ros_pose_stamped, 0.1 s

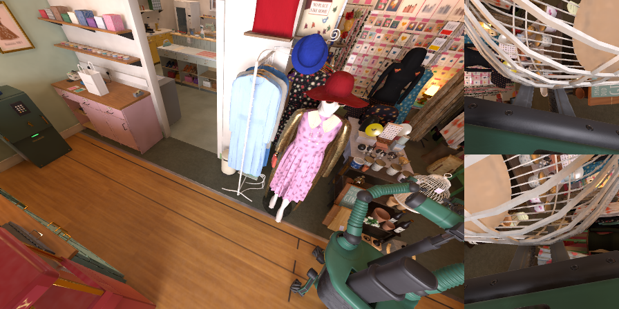R 708 -138 625, 87 11 -48, 47 8 88, 22. L 694 113 626, 88 0 -48, -48 3 -88, 23. Base. Camera -954 522 1675, 51 49 -70, 73 -68 5
right_pose: {position: {x: 0.7081, y: -0.1378, z: 0.6248}, orientation: {x: 0.562, y: 0.649, z: 0.381, w: 0.342}}
right_gripper: {position: 0.0224}
left_pose: {position: {x: 0.6940, y: 0.1130, z: 0.6256}, orientation: {x: -0.598, y: 0.617, z: -0.358, w: 0.365}}
left_gripper: {position: 0.0228}
base: {forward: 0.0000, left: 0.0000, turn_left: 0.000}

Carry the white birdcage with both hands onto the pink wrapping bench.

right_pose: {position: {x: 0.7055, y: -0.1235, z: 0.6285}, orientation: {x: 0.562, y: 0.647, z: 0.388, w: 0.339}}
right_gripper: {position: 0.0223}
left_pose: {position: {x: 0.6913, y: 0.1002, z: 0.6287}, orientation: {x: -0.595, y: 0.618, z: -0.369, w: 0.359}}
left_gripper: {position: 0.0220}
base: {forward: -0.0478, left: 0.0423, turn_left: -0.063}
